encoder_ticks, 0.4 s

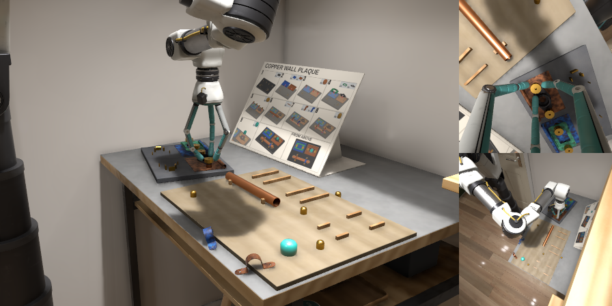R joints 65 37 -93 107 65 -79 -23, 512 -108 52, 0 0 -100, -10 100 0, 31, tips 0 -22 199, 19 11 200, -19 10 199. Torso joints 479. Base. Camera -274 -927 406, 69 66 -29, 69 -73 -1
2783,2469,991,3261,2783,1151,1788,31,0,-22,199,19,11,200,-19,10,199,479,0,0,2048

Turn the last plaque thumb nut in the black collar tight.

2851,2463,903,3261,2817,1202,1102,31,0,-23,199,18,11,199,-19,11,199,479,0,0,2048
